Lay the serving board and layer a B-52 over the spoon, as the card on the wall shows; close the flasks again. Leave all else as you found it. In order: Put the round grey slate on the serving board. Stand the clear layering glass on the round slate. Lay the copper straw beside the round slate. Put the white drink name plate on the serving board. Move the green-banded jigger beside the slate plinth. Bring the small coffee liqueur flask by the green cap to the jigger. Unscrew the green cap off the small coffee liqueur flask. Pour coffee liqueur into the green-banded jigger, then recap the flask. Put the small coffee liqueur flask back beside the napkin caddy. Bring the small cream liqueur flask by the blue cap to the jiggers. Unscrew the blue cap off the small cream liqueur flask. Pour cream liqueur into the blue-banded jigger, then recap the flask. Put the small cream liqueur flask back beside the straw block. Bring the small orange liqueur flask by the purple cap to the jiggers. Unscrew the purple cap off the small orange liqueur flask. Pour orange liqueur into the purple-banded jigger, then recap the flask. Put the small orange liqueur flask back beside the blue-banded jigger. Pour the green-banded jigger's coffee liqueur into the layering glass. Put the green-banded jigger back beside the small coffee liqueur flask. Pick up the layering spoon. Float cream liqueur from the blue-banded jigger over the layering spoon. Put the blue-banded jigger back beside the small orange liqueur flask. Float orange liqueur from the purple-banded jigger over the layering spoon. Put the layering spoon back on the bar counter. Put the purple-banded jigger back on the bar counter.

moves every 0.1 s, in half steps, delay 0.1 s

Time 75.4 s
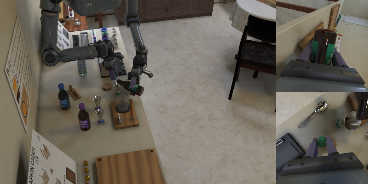C539 R454798659519597482480486403031e370738633 L482791615479533408496406467061e482742749

L502492499497500495500
L500494500498500497500
L500496500499500498500
hold
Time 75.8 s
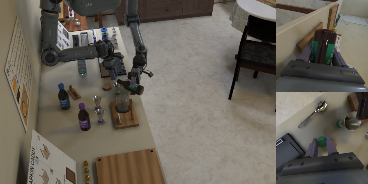C539 R454798659519597482480486403031e370738633 L482790615480532407494405468061e482742749

hold
L500500500
hold
hold
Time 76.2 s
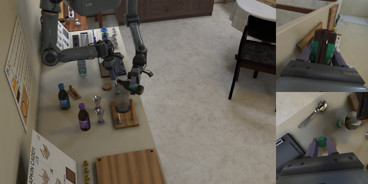C539 R454798659519597482480486403031e370738633 L482790615480532407494405468061e482742749

L500496500499500498500
L500496500498500497500
hold
L502498499
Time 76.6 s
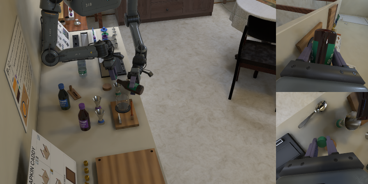C539 R454798659519597482480486403031e370738633 L482790615481532407492405469061e481742750

L502498499
hold
hold
hold
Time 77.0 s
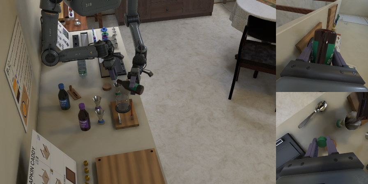C539 R454798659519597482480486403031e370738633 L482789615481532407492405469061e482742750

L500496500499500498500
L500496500498500497500
hold
L500498500
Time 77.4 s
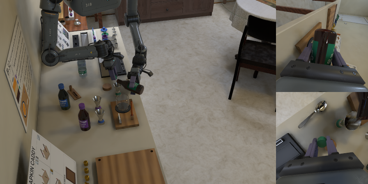C539 R454798659519597482480486403031e370738633 L482789615481531407491405470061e481742750

hold
hold
hold
hold
